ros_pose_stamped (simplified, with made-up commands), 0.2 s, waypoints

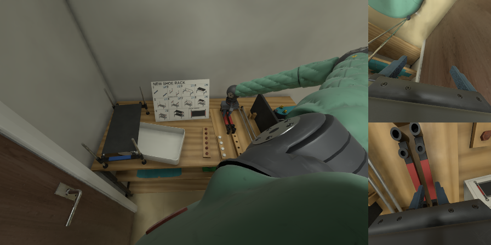R 488 -745 881, 0 0 -100, 58 81 0, 28. L 155 298 697, 49 -6 -87, 21 98 5, 110. Base. Head -38 50. Camera 113 -52 1653, 51 -40 -77, -62 -79 0
right_pose: {position: {x: 0.4878, y: -0.7447, z: 0.8810}, orientation: {x: -0.305, y: -0.952, z: 0.000, w: 0.001}}
right_gripper: {position: 0.0283}
left_pose: {position: {x: 0.1550, y: 0.2980, z: 0.6969}, orientation: {x: 0.108, y: 0.961, z: -0.003, w: 0.254}}
left_gripper: {position: 0.1100}
base: {forward: 0.0000, left: 0.0000, turn_left: 0.000}
head: {pan: -0.667, tilt: 0.870}

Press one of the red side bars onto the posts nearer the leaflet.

right_pose: {position: {x: 0.4888, y: -0.7447, z: 0.8805}, orientation: {x: -0.301, y: -0.954, z: -0.002, w: -0.003}}
left_pose: {position: {x: 0.1553, y: 0.2990, z: 0.6965}, orientation: {x: 0.108, y: 0.961, z: -0.003, w: 0.255}}
base: {forward: 0.0000, left: 0.0000, turn_left: -0.001}
head: {pan: -0.664, tilt: 0.869}
